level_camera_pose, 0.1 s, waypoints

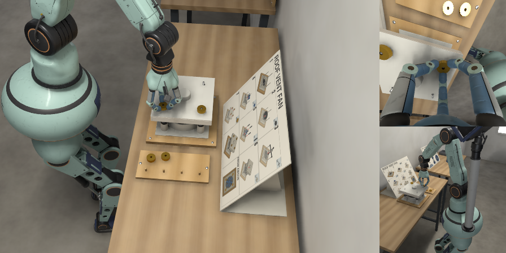R -69 936 872, -1 100 -1, -95 0 32, 22, tips 0 -17 146, 17 9 146, -17 10 146. Base. Camera 1071, 1 77 64, 100 -1 0
R483734468499600499405500532022t500500500i500500500m500500500 B500500500

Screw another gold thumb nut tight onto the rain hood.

R483734468499600499404500528027t500497500i503502500m497502500
